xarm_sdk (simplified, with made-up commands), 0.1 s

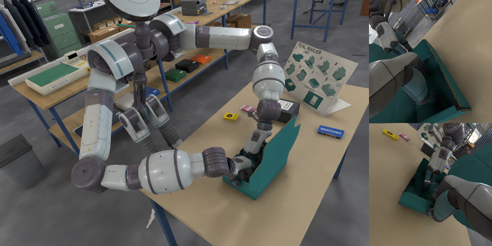R 695 -129 862, 7 3 -100, 19 98 4, 3, tips 22 41 152, 24 73 152, 8 57 81. L 679 22 823, 17 -1 -99, 6 100 0, 43, tips 20 -17 153, 21 -106 155, 9 -55 93. Base. Camera 1049 -661 1673, -61 52 -60, 73 67 -17
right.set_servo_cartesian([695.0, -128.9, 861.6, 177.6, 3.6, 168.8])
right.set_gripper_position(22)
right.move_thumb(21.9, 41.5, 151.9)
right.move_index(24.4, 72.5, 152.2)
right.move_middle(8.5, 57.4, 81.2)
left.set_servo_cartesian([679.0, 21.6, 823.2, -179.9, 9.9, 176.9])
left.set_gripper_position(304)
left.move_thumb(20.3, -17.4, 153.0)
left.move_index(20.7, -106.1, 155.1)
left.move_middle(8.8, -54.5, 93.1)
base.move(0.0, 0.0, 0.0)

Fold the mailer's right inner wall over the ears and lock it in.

right.set_servo_cartesian([697.1, -129.5, 859.2, 168.8, 1.9, 169.0])
right.set_gripper_position(0)
right.move_thumb(23.9, 55.0, 147.9)
right.move_index(26.4, 62.3, 148.8)
right.move_middle(8.5, 56.8, 79.7)
left.set_servo_cartesian([677.7, 22.5, 804.4, -179.1, 9.4, 176.9])
left.set_gripper_position(163)
left.move_thumb(25.1, -27.0, 152.9)
left.move_index(21.7, -100.8, 155.0)
left.move_middle(8.7, -55.0, 92.5)
base.move(0.0, 0.1, 0.0)
